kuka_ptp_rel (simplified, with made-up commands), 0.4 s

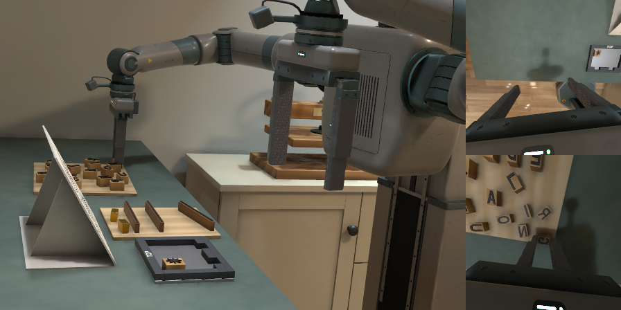R joints 81 93 -91 105 -92 81 24, 417 -630 37, 0 0 -100, -20 -98 0, 33. L joints 112 66 -92 106 -76 104 -138, 527 421 262, 0 0 -100, 0 -100 0, 128. Torso joints 680. Base. Camera 1073 1214 467, -47 -86 -20, -88 46 9

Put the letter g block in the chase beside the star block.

R: PTP_REL {A1 1.89, A2 0.26, A3 3.26, A4 1.09, A5 1.23, A6 5.04, A7 0.18}
R: GRIP(27.2)
